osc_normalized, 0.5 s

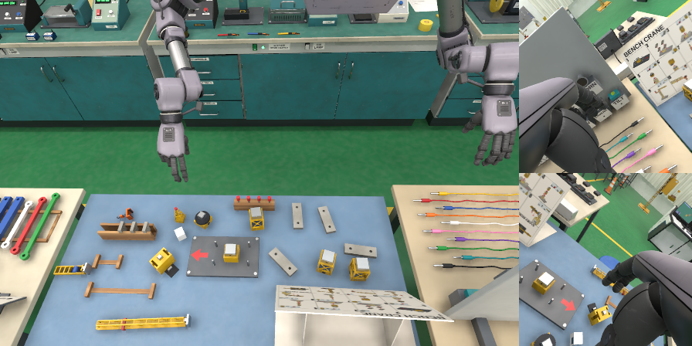R 396 -487 1061, 0 0 -100, 100 5 0, 91, tips 15 -7 124, 25 99 126, 5 100 125, -11 40 66, -27 37 59. L 395 329 1148, 0 0 -100, -100 0 0, 96, tips 15 12 123, 26 -105 124, 5 -106 125, -16 -106 122, -40 -102 103. Base. Camera 1007 -205 1802, -62 -5 -79, -4 100 -4

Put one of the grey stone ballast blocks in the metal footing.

[0.055, 0.445, -0.177, -0.014, -0.003, 0.481, -0.13, 0.001, 0.094, 0.000, -0.009, -0.103, 0.000, 0.000, -0.089, 0.000, 0.000, 0.000, 0.000, 0.000, 0.000, 0.000, 0.000, 0.000, 0.000, 0.000, 0.000, 0.000, -1.00, 0.000, 0.000, 0.000, 0.000, 0.000, 0.000, 0.000, 0.000, 0.000, 0.000, 0.000, 0.000, 0.000, 0.000, 0.000, 0.000, 0.000, 0.000]
